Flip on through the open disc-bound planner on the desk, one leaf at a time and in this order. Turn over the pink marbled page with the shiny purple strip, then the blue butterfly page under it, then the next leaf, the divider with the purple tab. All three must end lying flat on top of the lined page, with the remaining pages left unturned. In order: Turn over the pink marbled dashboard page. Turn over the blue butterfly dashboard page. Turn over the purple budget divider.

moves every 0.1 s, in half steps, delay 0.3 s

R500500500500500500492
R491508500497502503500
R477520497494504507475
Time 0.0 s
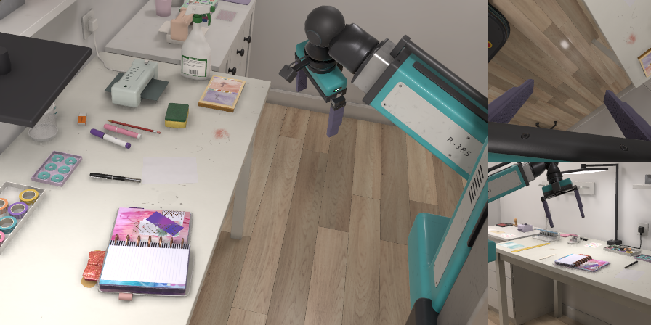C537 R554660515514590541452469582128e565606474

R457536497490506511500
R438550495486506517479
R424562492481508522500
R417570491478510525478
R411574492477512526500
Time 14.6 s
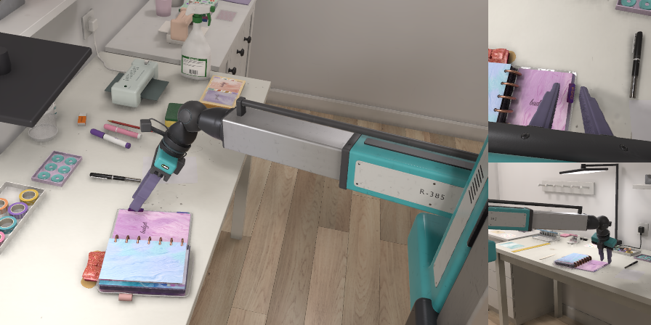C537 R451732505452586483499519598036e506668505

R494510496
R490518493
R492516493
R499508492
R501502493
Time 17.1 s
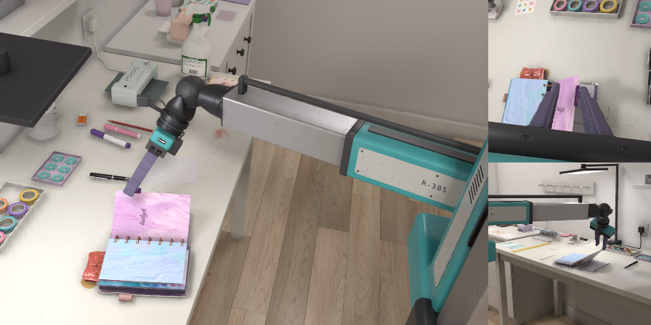C537 R450713495452582469500535594036e505655506

R500498388540500502500
R501526385539498504500
R501550390539494509500
R501564403536488512500
R501568423526482519500
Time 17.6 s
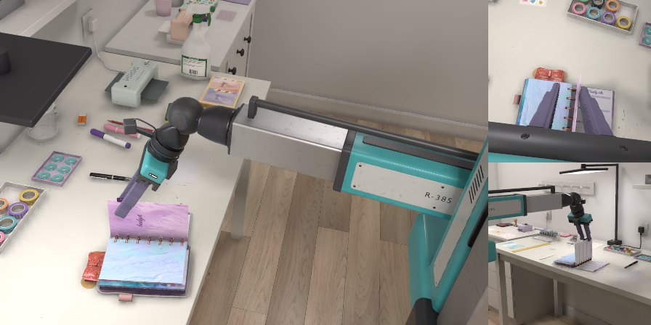C537 R450706469451587499499501600036e508644467

R500568441517478523500
R501556462508484518500
R501538473501492513500
R501520478494498505500
R501510478489498500500
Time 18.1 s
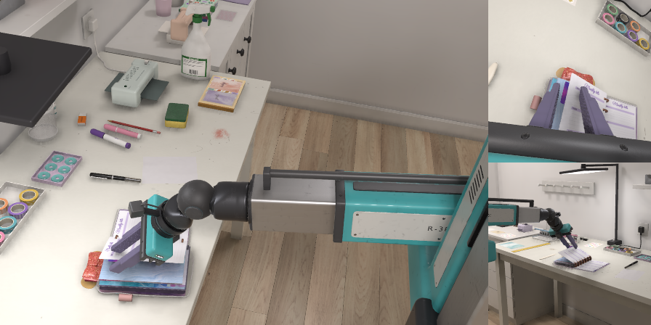C537 R450721449439579513490476597036e517663437

R501504487491500500500
hold
hold
hold
hold
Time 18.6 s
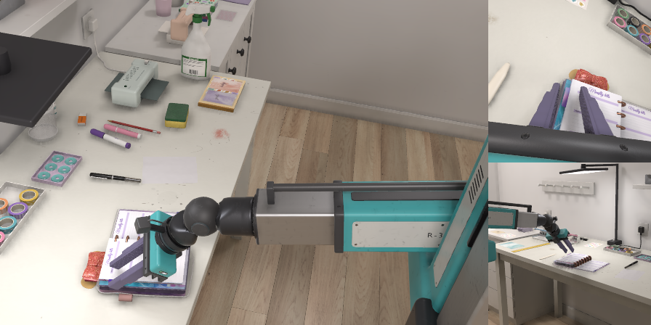C537 R450727443435575508488479597036e520670435

R504478500497502497511
R512454503495504494532
R533434509492506488500
R552430514489510485540
R571434516489512485525
R581444519489512485521
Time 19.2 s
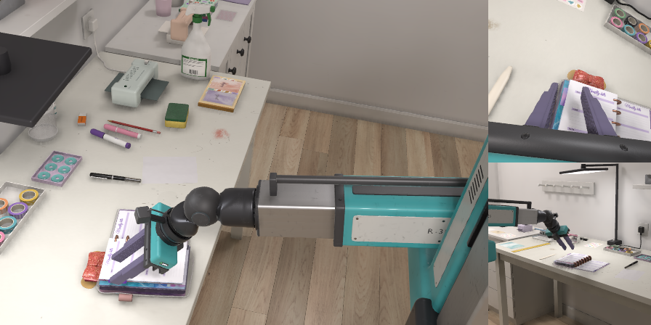C537 R451723443437577507489482598042e520665435

R577458520492510486500
R567470518492508488507
R550480513495506489500
R535488510497504493500
R518494505
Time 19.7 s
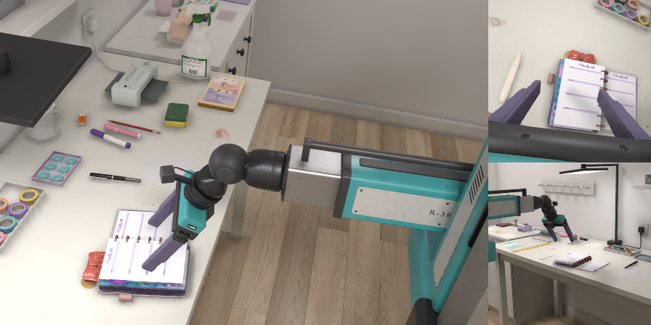C537 R469707447447585505497492600103e530647440

hold
hold
hold
hold
hold
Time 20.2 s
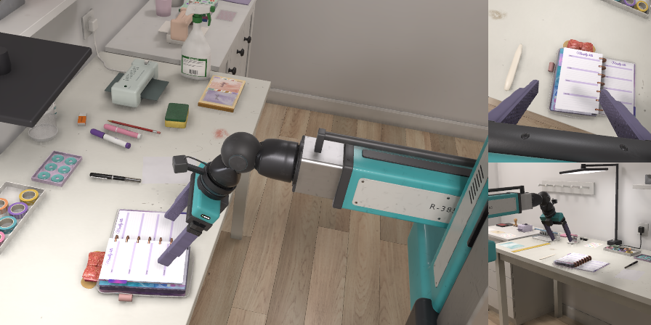C537 R477704449452588504499494600110e535643442

hold
hold
hold
hold
hold
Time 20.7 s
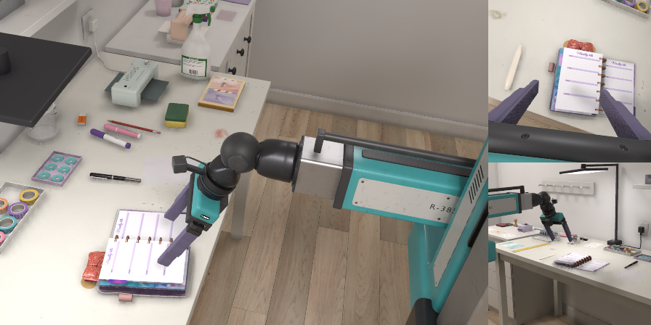C537 R477704449452588505499494600110e535643442

hold
hold
hold
hold
hold
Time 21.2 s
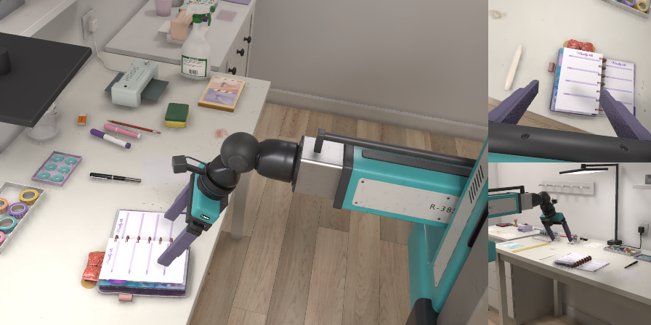C537 R477704449452588505499494600110e535643442

done
